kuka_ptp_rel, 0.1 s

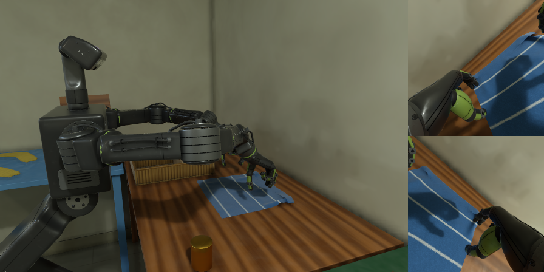R joints 98 36 -105 91 64 -57 61, 602 -148 77, 0 0 -100, 100 8 0, 59, tips 15 10 124, 24 83 125, 6 84 126, -10 40 66, -21 39 60. L joints 87 31 -88 88 56 -67 58, 606 106 78, 1 -1 -100, -100 9 -1, 58, tips 15 -11 125, 24 -84 125, 7 -83 125, -10 -40 66, -22 -39 59. Torso joints 314. Base. Camera 135 -969 488, 29 93 -24, 95 -31 -2

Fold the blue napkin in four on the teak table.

R: PTP_REL {A1 -0.44, A2 -0.06, A3 -0.09, A4 -0.16, A5 -0.41, A6 0.30, A7 0.17}
L: PTP_REL {A1 -0.43, A2 -0.14, A3 -0.11, A4 -0.21, A5 -0.40, A6 0.32, A7 0.13}
